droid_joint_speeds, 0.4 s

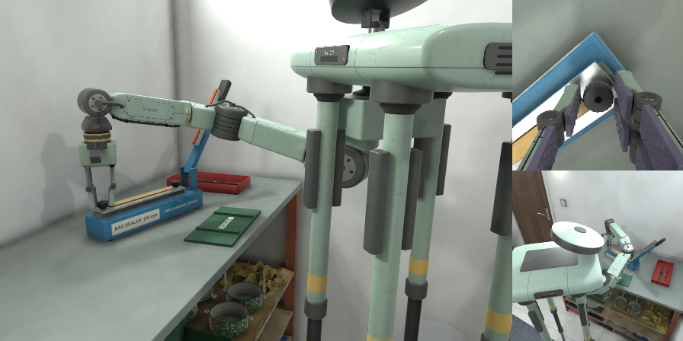R joints -40 103 -85 64 -80 100 -71, 408 603 103, 0 0 -100, 7 100 0, 30. Torso joints 600. Base. Camera -693 552 436, 92 -30 -24, -31 -95 1

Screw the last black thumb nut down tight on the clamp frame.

[0.01, 0.05, -0.08, 0.01, 0.07, -0.06, 1.62, 0.86, 0.000, 0.000, 0.000, 0.000]
